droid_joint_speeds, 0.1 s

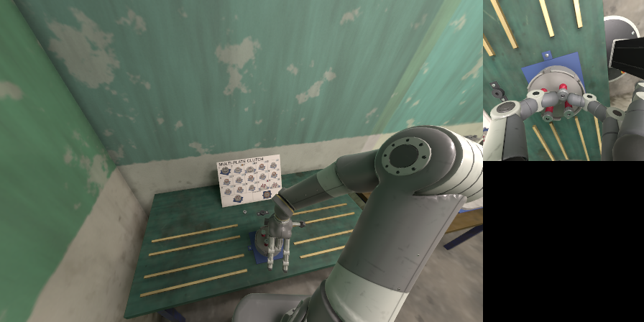R joints 44 28 49 139 -54 34 -141, 406 8 95, 0 0 -100, -100 9 0, 14, tips 0 -21 158, 30 125 157, 0 16 160, -30 125 157. Torso joints 803. Base. Camera 26 159 864, 78 2 -63, 3 -100 0

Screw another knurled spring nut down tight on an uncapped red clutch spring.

[-0.34, -0.15, -0.38, 0.00, 0.43, -0.17, 1.63, 0.93, 0.000, 0.038, -0.021, 0.000, -0.017, 0.014, 0.000, -0.026, -0.029, 0.000, -0.028, 0.015, 0.000, 0.000, 0.000, 0.00]
